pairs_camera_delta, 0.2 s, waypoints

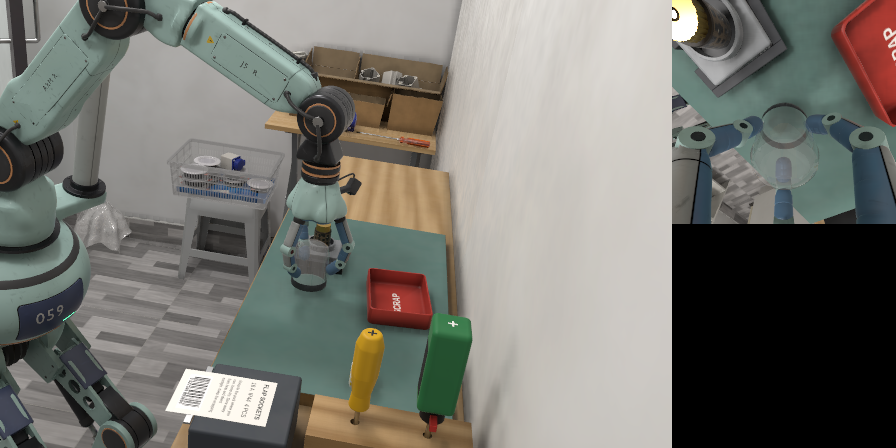R -41 64 1085, -11 90 43, 34 44 -83, 51, tips 0 -33 146, 30 16 146, -29 16 146. Base. Camera 606, 12 -89 -43

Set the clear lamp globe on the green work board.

position x=-1 y=+10 z=+5 grip=-15 thumb thumb_x=+0 thumb_y=+19 thumb_z=-7 index index_x=-26 index_y=-13 index_z=-12 middle middle_x=+26 middle_y=-13 middle_z=-11 | base forward=+0 left=+0 turn_left=+0.0
